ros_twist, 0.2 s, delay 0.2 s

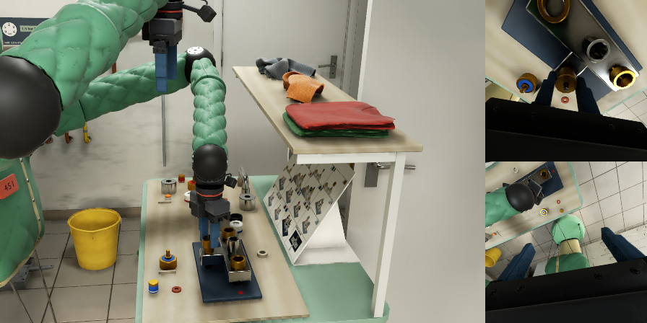R 538 -98 1376, 0 0 -100, 0 -100 0, 110. L 614 40 942, 0 0 -100, 65 -76 0, 33. Camera 712 -1147 1593, -2 94 -35, 100 3 3

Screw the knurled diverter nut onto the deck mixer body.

right_twist: {linear: {x: 0.000, y: -0.002, z: 0.000}, angular: {x: 0.00, y: 0.00, z: 0.00}}
right_gripper: {position: 0.110}
left_twist: {linear: {x: 0.000, y: 0.000, z: 0.000}, angular: {x: 0.00, y: 0.00, z: -2.08}}
left_gripper: {position: 0.024}
